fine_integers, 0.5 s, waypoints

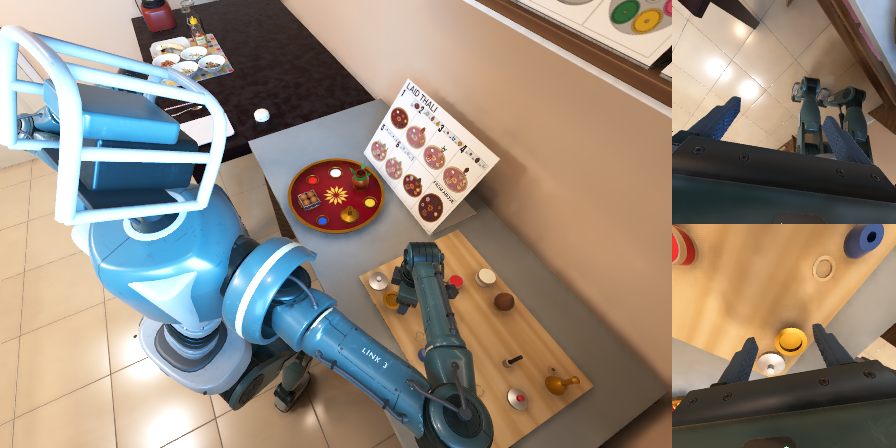R 278 -403 68, 0 0 -100, -97 -22 0, 74. L 248 327 238, 0 0 -100, 0 -100 0, 110. Base. Camera -73 -424 848, 48 31 -82, 53 -85 -1
27801,-40305,6848,-24552,19586,79,7415,24807,32708,23847,-31393,-20,9,11000,0,0,0

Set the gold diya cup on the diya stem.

27788,-40165,6922,-24587,19605,63,7415,24718,32867,23808,-31417,-26,-10,11000,-1306,2291,30
